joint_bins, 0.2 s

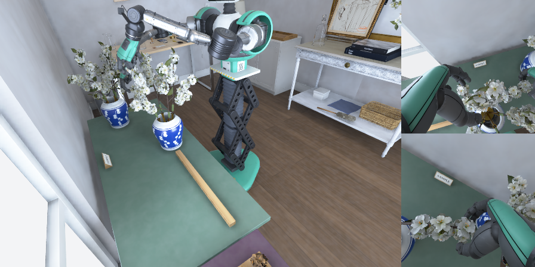R joints 90 36 -93 81 72 -75 60, 571 -156 1117, -25 5 -97, 95 -20 -26, 51, tips 15 13 125, 24 80 126, 6 79 125, -10 41 59, -22 41 53. L joints 93 25 -66 64 83 -87 53, 588 73 1307, -29 -42 -86, -94 -7 34, 68, tips 15 -5 125, 24 -88 125, 6 -88 125, -10 -40 67, -21 -39 60. Torso joints 426. Base. Camera 786 1019 1591, -37 -71 -60, -85 52 -9

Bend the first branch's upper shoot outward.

129 127 130 129 128 128 130 97 128 128 128 128 128 128 128 128 128 128 128 128 128 128 128 128 128 128 128 128 128 128 180 128 128 128 128 128 128 128 128 128 128 128 128 128 128 128 128 128 128 128
